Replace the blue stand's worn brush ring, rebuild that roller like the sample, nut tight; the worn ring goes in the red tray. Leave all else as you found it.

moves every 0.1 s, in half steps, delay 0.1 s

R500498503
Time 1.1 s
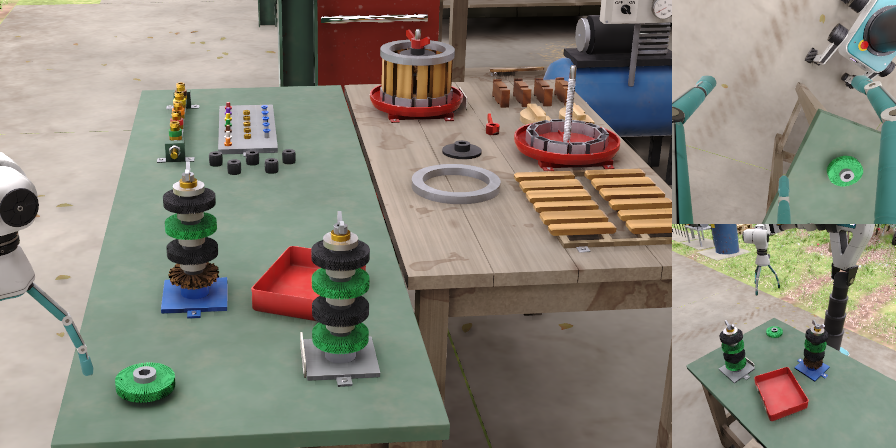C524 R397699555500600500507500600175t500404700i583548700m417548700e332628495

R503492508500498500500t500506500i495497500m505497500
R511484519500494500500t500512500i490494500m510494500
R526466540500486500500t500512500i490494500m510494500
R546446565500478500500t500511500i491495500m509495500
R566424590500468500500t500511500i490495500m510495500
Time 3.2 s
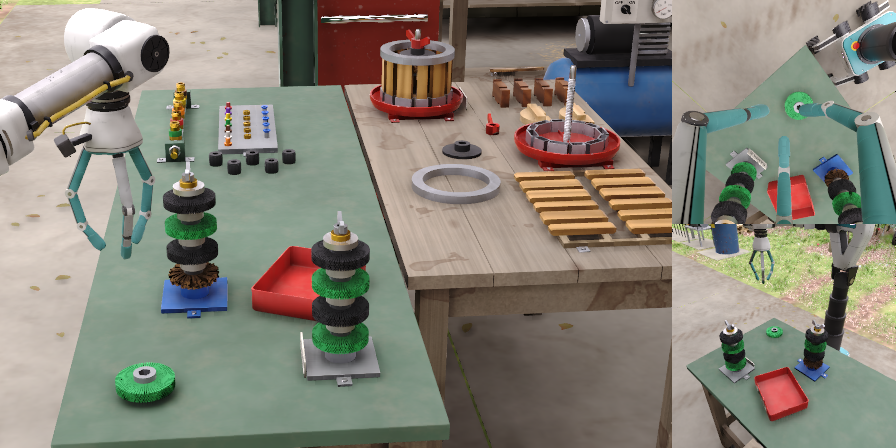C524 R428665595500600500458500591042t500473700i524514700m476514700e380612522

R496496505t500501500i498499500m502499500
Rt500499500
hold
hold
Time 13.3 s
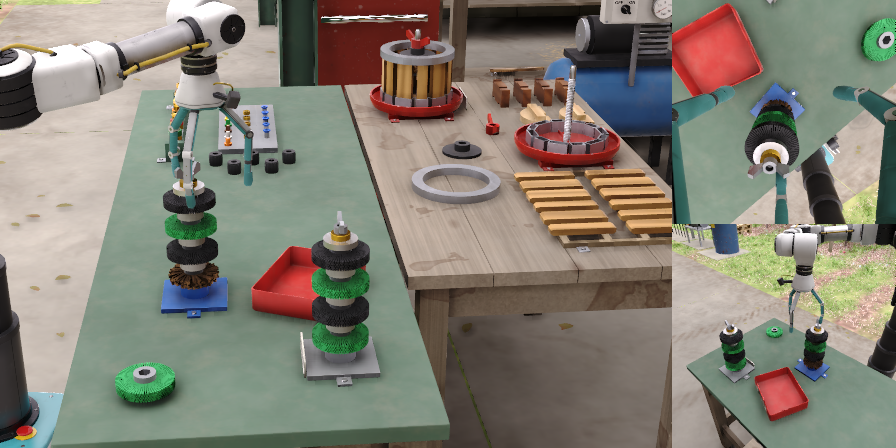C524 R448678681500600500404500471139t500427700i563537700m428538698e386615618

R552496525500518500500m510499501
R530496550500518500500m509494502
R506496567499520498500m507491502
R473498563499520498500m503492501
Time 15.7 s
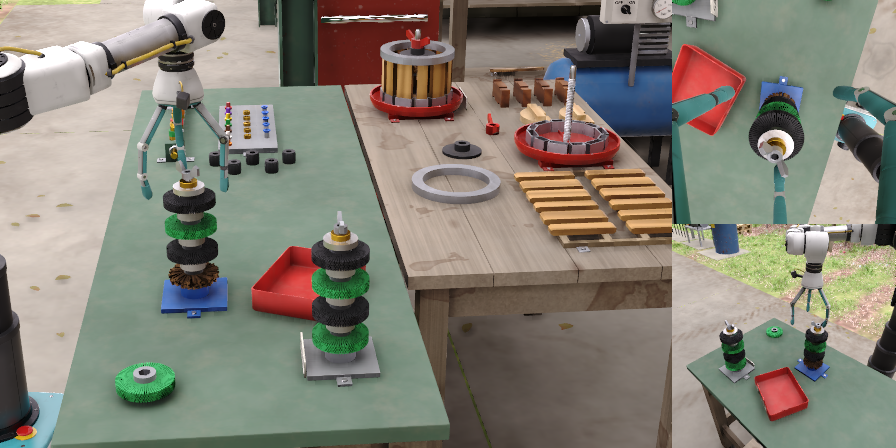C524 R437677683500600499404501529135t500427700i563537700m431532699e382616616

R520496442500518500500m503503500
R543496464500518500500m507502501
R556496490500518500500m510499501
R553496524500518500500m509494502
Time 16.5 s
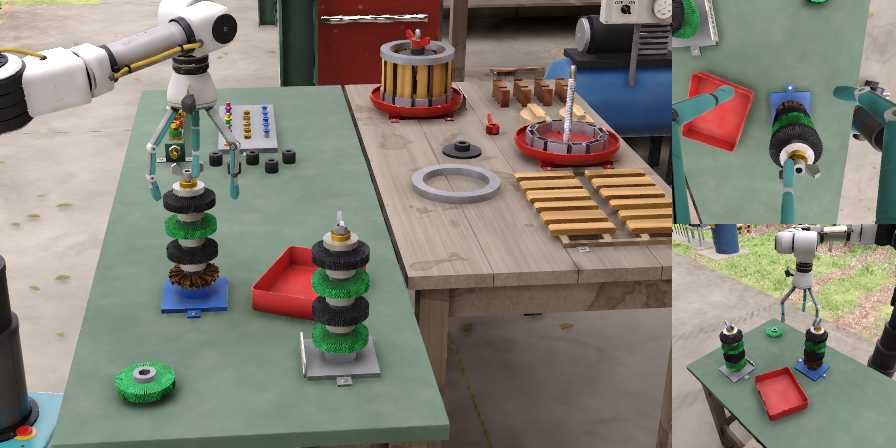C524 R444677680500600500411500546128t500427700i563537700m447537700e383616616

R427498542500520500500m488497499e481502484
R418498509500518500500m491501499e459504466
R422498477500518500500m493503499e442502453
R444496452500518500500m496505499e439494452
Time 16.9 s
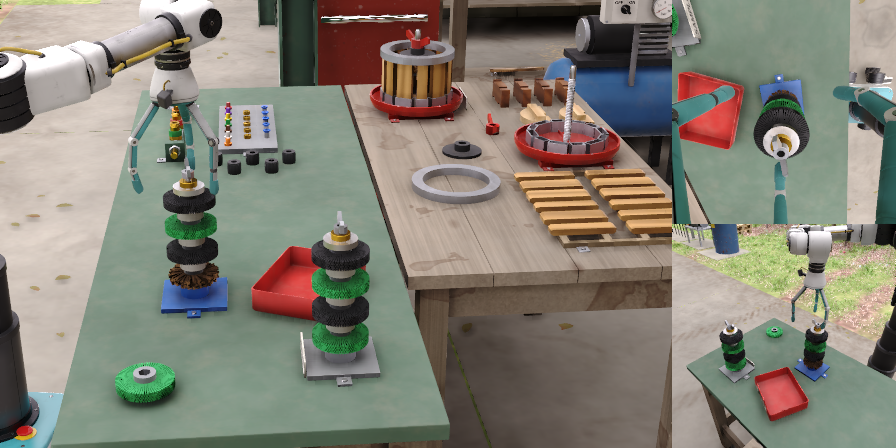C524 R435677685500600500417501556133t500427700i563537700m434531700e383616616

R469496436500518500500
R502496440500518500500m503503500
R531496451500518500500m507502501
R548496478500518500500m509499502
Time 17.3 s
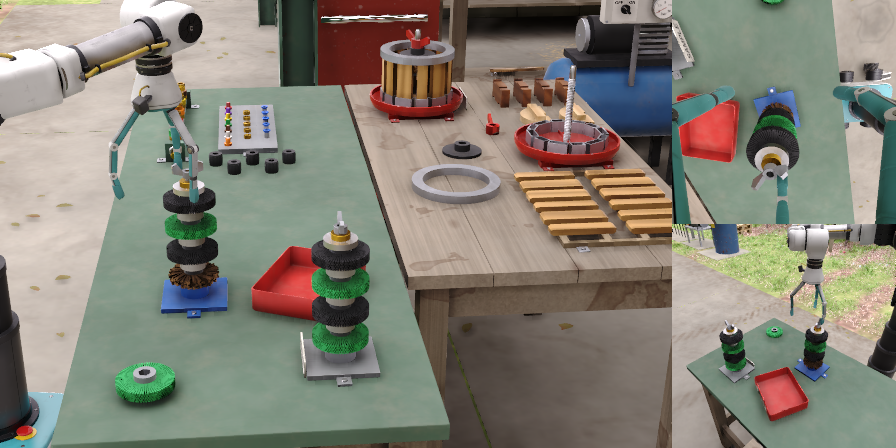C524 R430677677501600500423501563140t500427700i563537700m428540698e374615609

R556496507500518500500m508495502
R548478520500516500500m506490502
R534454520m498487501
R519446516m495494500
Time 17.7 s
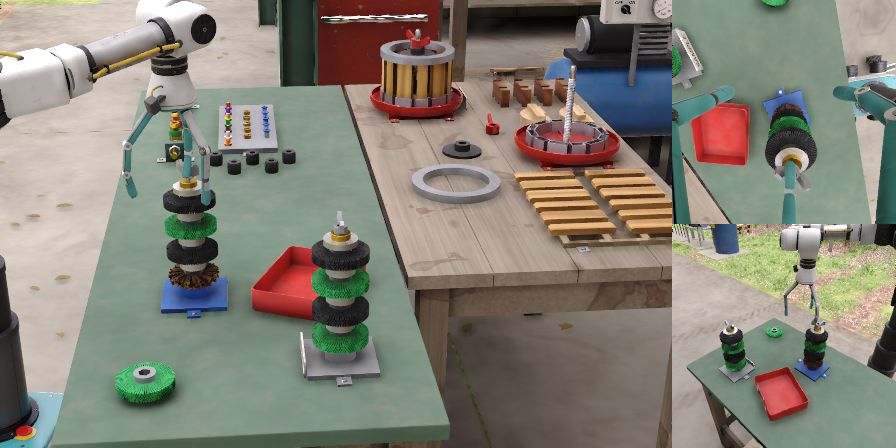C524 R437676676500600500428500569130t500427700i563537700m445540700e377615611

Rm493495499
Rm494499499
Rm497501500
R498496501m499503500
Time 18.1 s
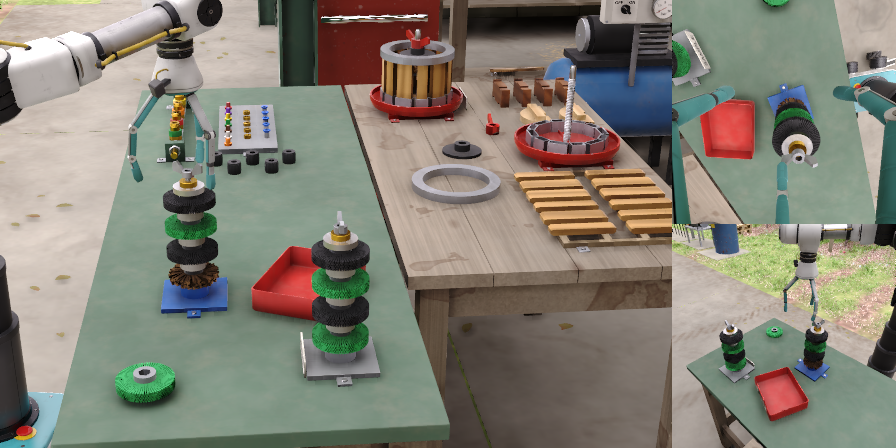C524 R439670677500600500429500571132t500427700i563537700m437533700e380613613

Rm500503500
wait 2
R496496522500502500500t500504500i497498500m503498500
R497494541t500509500i493495500m508495500
R497494561500504500500t500512500i490494500m510494500
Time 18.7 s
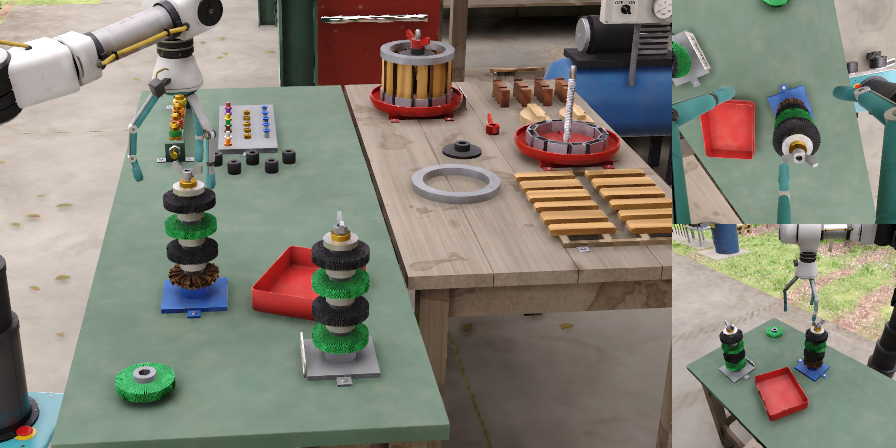C524 R439670677500600500429500571132t500428700i562536700m438536700e380613613

R497496568t500512500i490494500m510494500
R495498569497504500500t500512500i490494500m510494500
R495498569t500512500i490494500m510494500
R497500568500504500500t500512500i490494500m510494500
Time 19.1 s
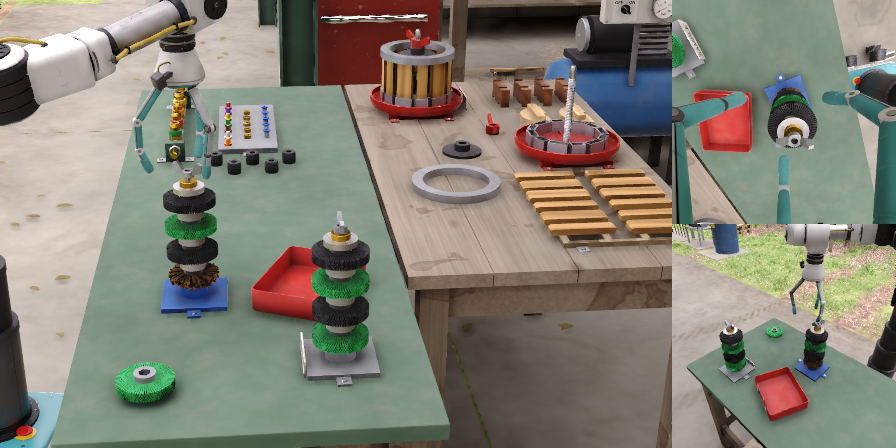C524 R438670686500600500431500572101t500444700i550529700m451528700e385613618

R497506566t500512500i490494500m510494500
R497520548t500512500i490494500m510494500
R496536530t500512500i489494500m511494500
R496542515t500512500i489494500m511494500
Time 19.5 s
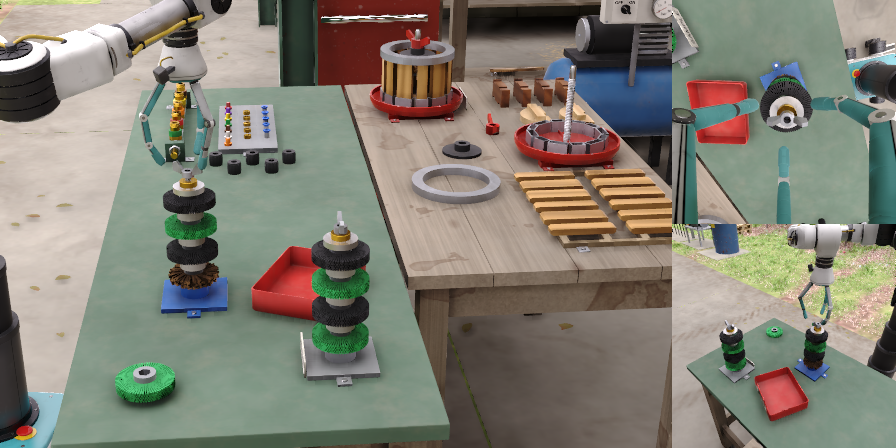C524 R438671696500600500432500573070t500460700i537521700m464521700e391614623

R497538507t500511500i489494500m511494500
Rt500505500i495497500m505497500
R498512501t500503500i495497500m505497500
Rt500505498i494496498m506496498
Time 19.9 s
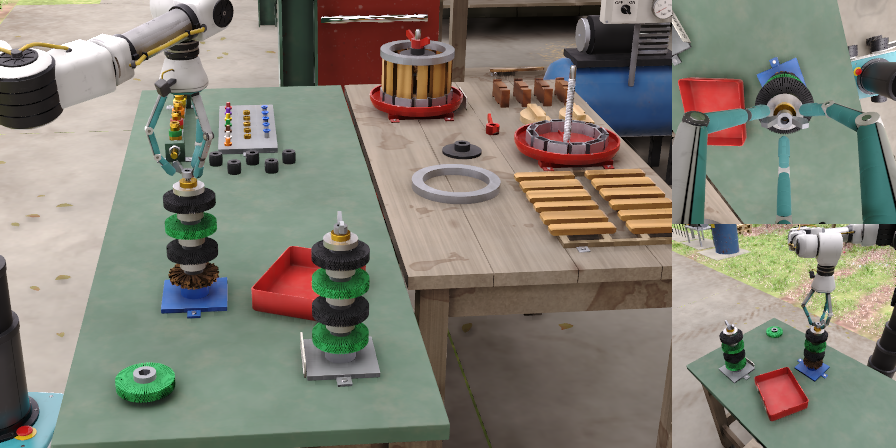C524 R438677697500600500432500573041t500474700i524514700m476514700e391617624

Rt500502500i498499500m502499500
R497498502
Rt500498501i501501501
Rt500502500i498499500m502499500
R498498504t500505500i495497500m504497500
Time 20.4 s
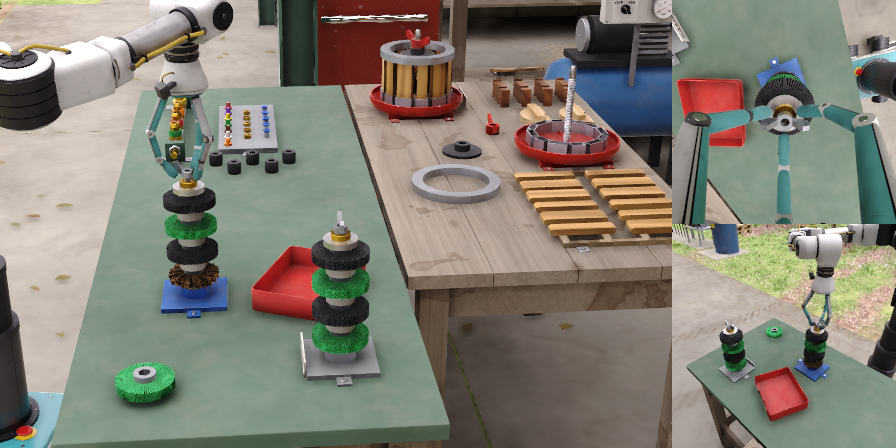C524 R438677697500600500432500573036t500476700i521512700m479512700e391617624

R500500503t500505500m504497500
Rt500505500i496498500m504498500
Rt500501500i495497500m505498500
Rt500499500m504498500
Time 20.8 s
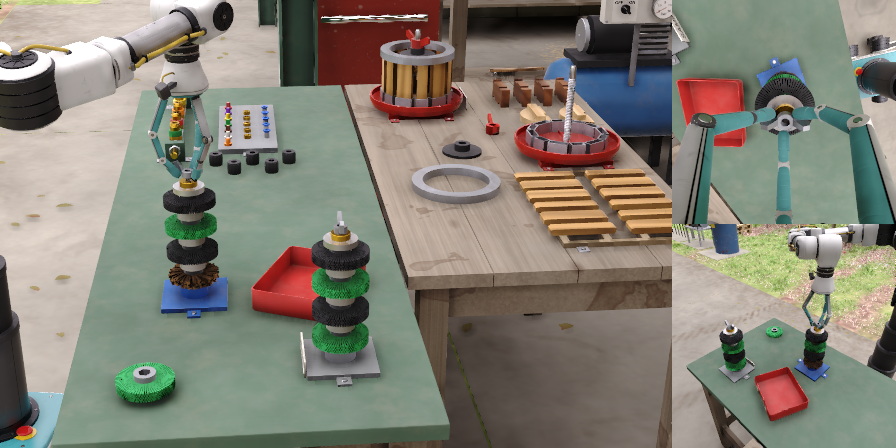C524 R438678697500600500432500573024t500481700i516509700m484509699e391617624

Rt500499500i499500500m504497500
Rt500505499i494497498m505497498
Rt500513496i484491494m514492494
Rt500516495i479489492m518490492
Rt500513496i480489492m518491493
